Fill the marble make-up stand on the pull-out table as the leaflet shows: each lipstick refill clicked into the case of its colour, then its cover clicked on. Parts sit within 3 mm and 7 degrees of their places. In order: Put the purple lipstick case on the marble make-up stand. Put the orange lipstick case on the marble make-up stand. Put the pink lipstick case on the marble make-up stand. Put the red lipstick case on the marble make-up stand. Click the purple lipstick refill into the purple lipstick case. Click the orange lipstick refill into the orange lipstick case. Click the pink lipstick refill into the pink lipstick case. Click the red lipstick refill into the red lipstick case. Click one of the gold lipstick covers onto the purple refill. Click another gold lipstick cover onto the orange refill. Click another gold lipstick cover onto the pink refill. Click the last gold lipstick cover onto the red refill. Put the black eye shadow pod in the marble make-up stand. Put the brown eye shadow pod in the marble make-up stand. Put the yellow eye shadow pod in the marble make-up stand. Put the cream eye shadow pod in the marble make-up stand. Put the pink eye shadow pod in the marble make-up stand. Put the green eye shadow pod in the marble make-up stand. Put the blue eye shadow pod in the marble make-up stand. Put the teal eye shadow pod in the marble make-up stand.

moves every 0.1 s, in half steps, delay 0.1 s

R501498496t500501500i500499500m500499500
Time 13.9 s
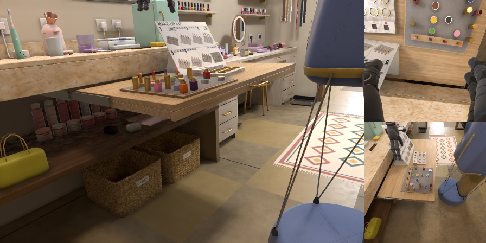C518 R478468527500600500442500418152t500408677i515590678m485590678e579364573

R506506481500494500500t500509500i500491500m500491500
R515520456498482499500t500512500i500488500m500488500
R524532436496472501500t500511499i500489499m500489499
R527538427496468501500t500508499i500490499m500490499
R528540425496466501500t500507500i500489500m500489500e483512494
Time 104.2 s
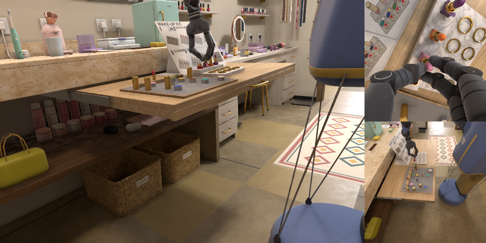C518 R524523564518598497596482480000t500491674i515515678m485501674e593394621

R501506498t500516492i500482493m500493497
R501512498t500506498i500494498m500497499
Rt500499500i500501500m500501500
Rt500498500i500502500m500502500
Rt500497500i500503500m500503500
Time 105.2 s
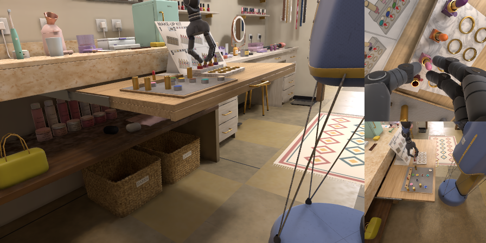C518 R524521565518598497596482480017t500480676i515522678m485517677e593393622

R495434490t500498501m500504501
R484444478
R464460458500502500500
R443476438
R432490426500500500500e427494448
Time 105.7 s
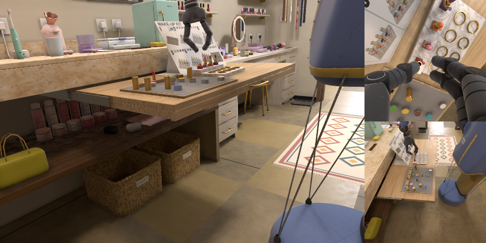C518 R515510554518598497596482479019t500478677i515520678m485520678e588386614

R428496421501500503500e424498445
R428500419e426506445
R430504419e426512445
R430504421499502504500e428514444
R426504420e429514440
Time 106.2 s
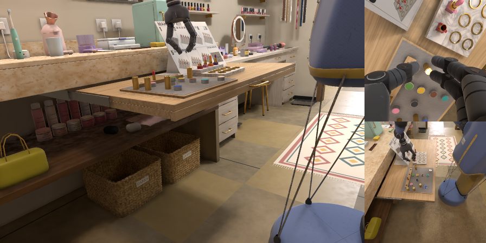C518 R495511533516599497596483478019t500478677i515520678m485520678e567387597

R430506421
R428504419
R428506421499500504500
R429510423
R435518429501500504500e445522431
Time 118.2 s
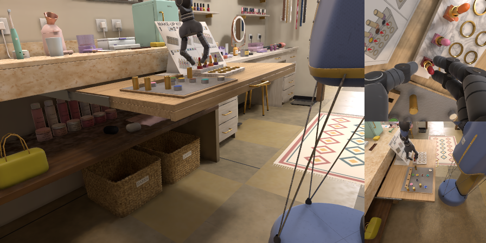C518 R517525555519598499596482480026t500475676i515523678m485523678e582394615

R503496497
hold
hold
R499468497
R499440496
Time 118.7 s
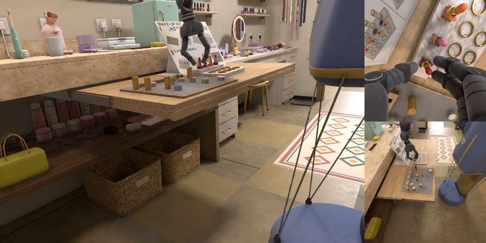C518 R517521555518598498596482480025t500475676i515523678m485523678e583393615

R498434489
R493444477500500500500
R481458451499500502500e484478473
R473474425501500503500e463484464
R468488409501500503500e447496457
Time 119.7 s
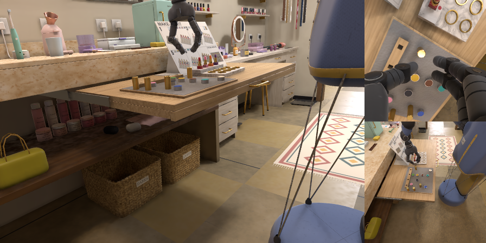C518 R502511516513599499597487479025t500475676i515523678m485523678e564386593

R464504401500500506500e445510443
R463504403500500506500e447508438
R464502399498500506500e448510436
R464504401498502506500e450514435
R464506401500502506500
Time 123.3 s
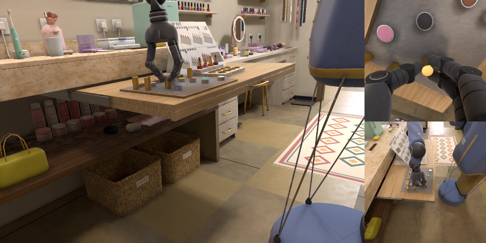C518 R484531470505600499597495478008t500484676i515514678m485515678e534401557

R501466498
R501434498e519460500
R503416503t500519492i500486494m500484494e527448503
R509416511e530452512
R519430536t500520491i500485493m500483493e538460536
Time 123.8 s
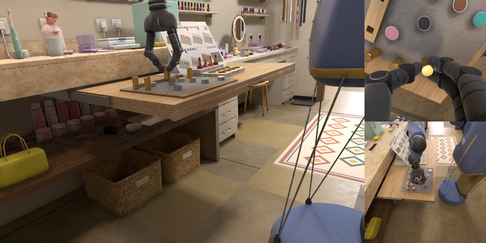C518 R485517471505600499597495478008t500484676i515514678m485515678e540391559

R531448563t500522489i500483492m500481491e546468558
R541466584t500525488i500481491m500479490e551480574
R547478592e554486584
R548490594m500480491e554494584
R548494594t500524488e557496581
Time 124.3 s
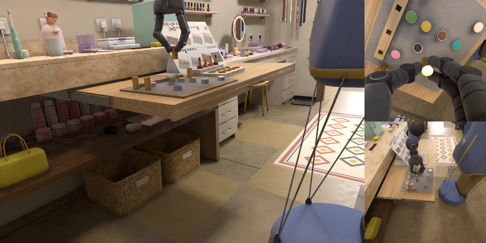C518 R496506494504600498597495478007t500484676i515513677m485514678e555384579

R548496594499498496500e560498577
R549494593e564500574
R548496594e566502573
R548496594e569502572
R548494594e572502569
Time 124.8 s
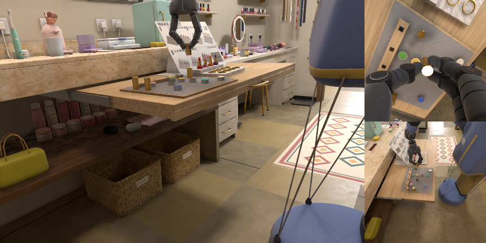C518 R507506518506600497598494479007t500484676i515513677m485514678e574384601

R548494594e574504563
R548494594e577506560
R548494594501500498500e578508558
R546494594e579510554
R548496596e580512550
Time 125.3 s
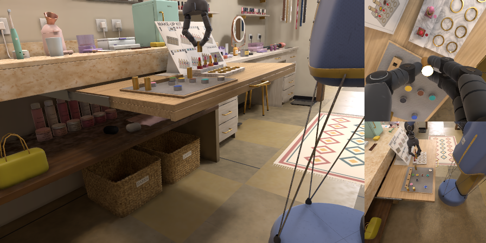C518 R521505548506600497598493479007t500484676i515513677m485514678e596385618

R548496594e579514546
R548494594501498496500e580514544
R548496594e579514540
R548496594
R544502587
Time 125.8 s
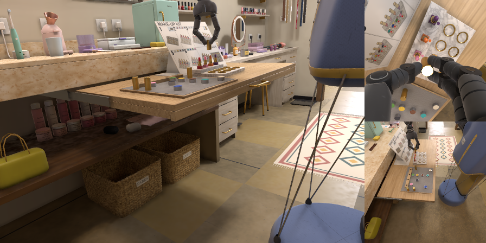C518 R534504575507600496598492480007t500484676i515513677m485514678e619389630

R540510581
R528518556e538522519
R516524529e515514511
R506514508
hold
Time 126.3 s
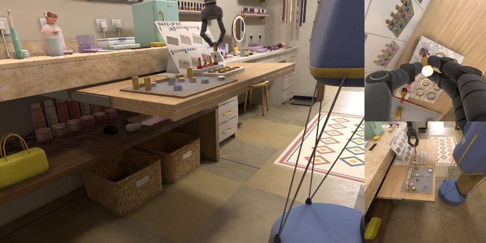C518 R540509589508600497598492480007t500484676i515513677m485514678e629394636

hold
hold
R499514497
R497532495502500501500
R497538495
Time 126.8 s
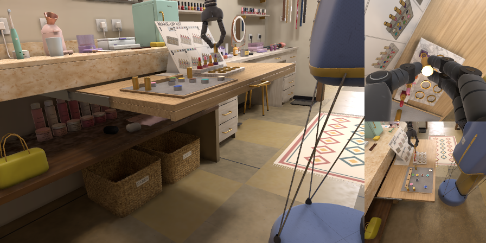C518 R540512589508600497598492480007t500484676i515513677m485514678e627396636

R499534497501500503500
R501528496
R503522497
R503516497
R501514498
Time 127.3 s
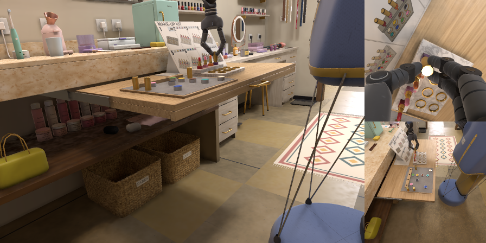C518 R540521588507600498598493480007t500484676i515513677m485514678e626400638

R499512497e497506501
R501514496
hold
R503508499
R503494499
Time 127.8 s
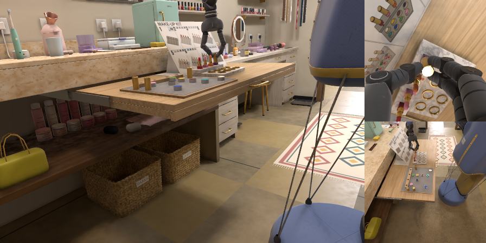C518 R540522588507600498598493480007t500485675i515513677m485514677e625400637

R501480496
R501480496
hold
hold
hold
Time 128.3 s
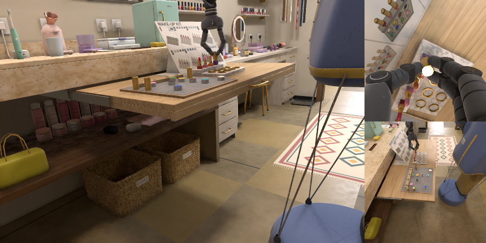C518 R540519588507600498598493480007t500485675i515513677m485514677e626399637

R501506498t500519492i500486494m500485494
R501512498t500506497i500495498m500495498
R501508498t500499500i500501500m500501500
Rt500498500i500502500m500502500
Rt500497500i500503500m500503500
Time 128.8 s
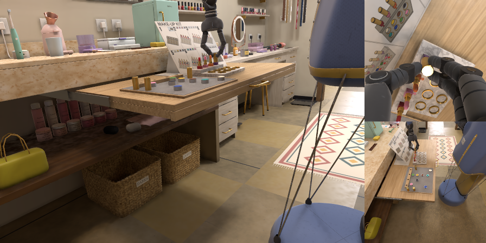C518 R540521589507600498598493480011t500482676i515515678m485516678e626400638

R501492496t500496500i500504500m500504500
R501470496t500493500i500508500m500507500
R499446496t500494500i500508500e511476491
R491442482t500497501i500505501m500504500e501470485
R481452464m500501500e480474483
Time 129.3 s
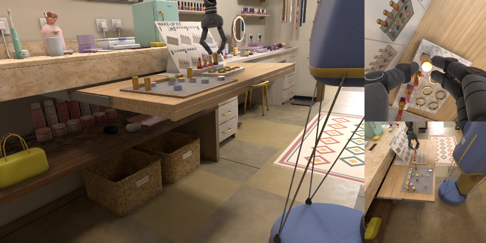C518 R539512587506600498598493480026t500475676i515524678m485524678e627395636

R467468440e455478478
R455482421e432480471
R449494409500502500500e419484466
R447500406e417490465
R447502406e417494464
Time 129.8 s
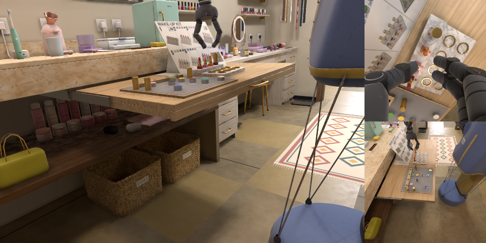C518 R527509567507600499597493479026t500475677i515524678m485524678e608389626

R449504409499500502500e418500462
R447504406e419500458
R447506406499502504500e421502454
R447510406e419506452
R449514409e419512452
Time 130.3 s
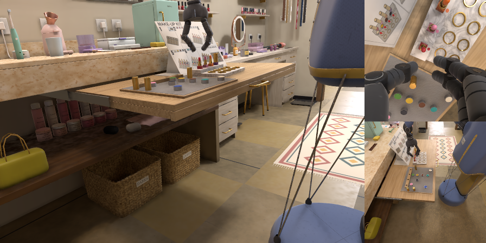C518 R513511542506600499597494478026t500475677i515524678m485524678e584387612

R454528417499500502500e424522455
R462538432e434528463
R479542457
R490536480
R499520496
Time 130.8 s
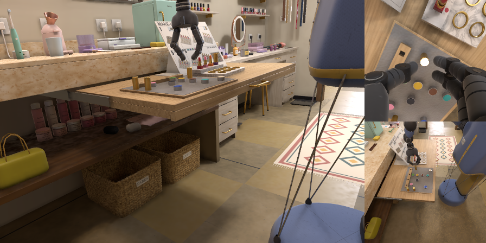C518 R505521527506600499597494478026t500475677i515524678m485524678e568393602

R503504499
hold
hold
R499520497
R499542497
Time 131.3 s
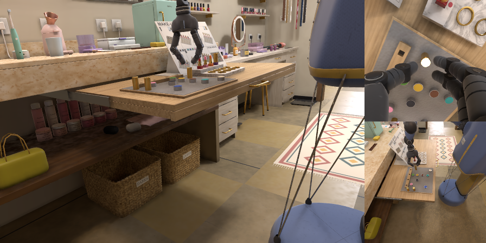C518 R505522527505600499597495478026t500475677i515524678m485524678e568395603

R499542497
R501528498
R503512497
hold
hold
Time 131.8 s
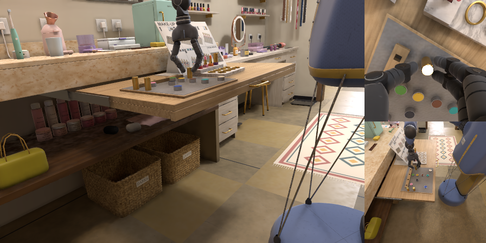C518 R505530527505600499597495478026t500475677i515524678m485524678e565400604

hold
Rt500505500i500495500m500496500
Ri500494500m500495500
Rt500505500i500494500m500495500
Rt500505500i500494500m500495500
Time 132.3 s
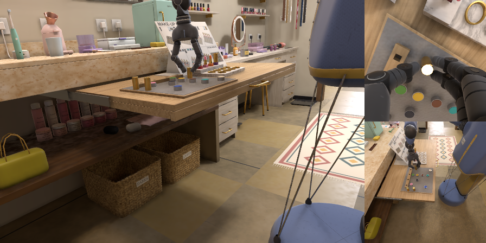C518 R504530527505600499597495478017t500480677i515519679m485520678e565400604

Rt500505500i500494500m500495500
Rt500501500i500497500m500495500
Ri500499499m500498500
Rt500511495i500491496m500493497
Rt500522490i500484493m500487494
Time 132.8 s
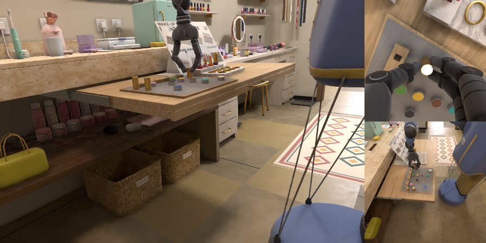C518 R505530527505600499597495478012t500482677i515516678m485516678e565400604

Rt500523490i500483493m500485494
Rt500519492i500484494m500487495
hold
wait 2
R501470498e510480497
R500438500
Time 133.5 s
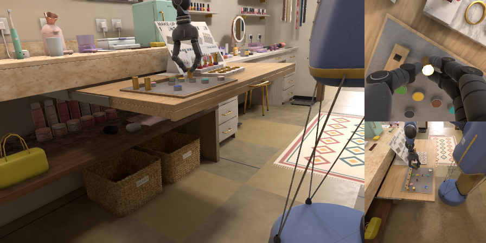C518 R505530527505600498597495478009t500484676i515516678m485515678e566398603

R506416506t500519491i500483493m500486494
R516410520
R528420543e563458526
R536436563t500521490i500481492m500484493e573466535
R544456576499498497500t500524488i500479491m500482492e578482545
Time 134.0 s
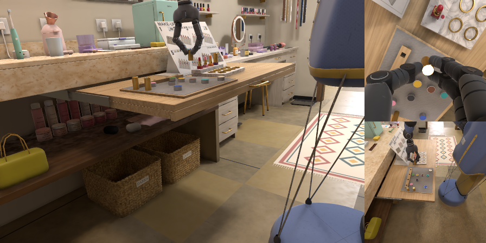C518 R509509534504600498597495478009t500484676i515516678m485515678e582385609

R548474582t500525487m500481491
R550486584i500479491
R553490588e579508548
R553492588501500496500t500522490i500480492m500483493e578506543
R551492585t500525488i500478491m500481492e577512541
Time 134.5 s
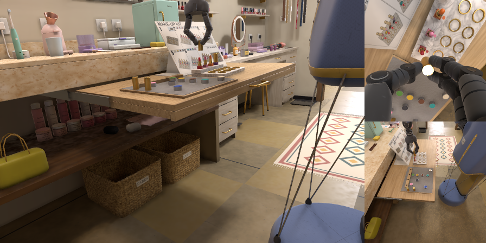C518 R523503560506600497598494479008t500485676i515515678m485515677e605386623

R549502580501498498500e571518539
R543508572e562520534
R530516548t500523489i500480491m500483492
R517522525m500482492
R506514508m500483492
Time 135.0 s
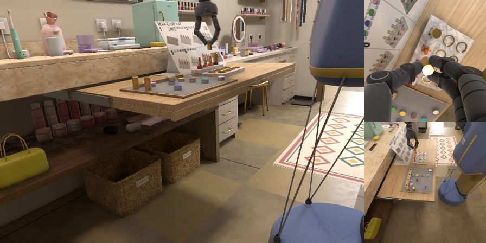C518 R533507577506600497598493480008t500484676i515515678m485515677e619391631

Rt500517493i500485494m500487495
R501498496503500499500
hold
R501500496t500518492
R499514497503500499500
